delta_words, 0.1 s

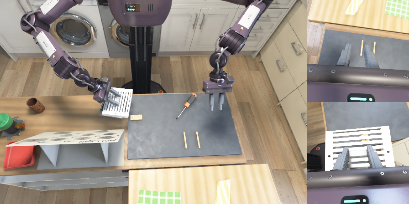R -145 839 479, 64 76 -7, -10 0 -100, 39. L 303 732 388, 8 76 -64, -99 1 -11, 28. Base. Camera 1000, 4 87 49, 100 -4 0

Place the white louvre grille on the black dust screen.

R left 47 away 17 cw 1 close 10 L right 0 B500500500
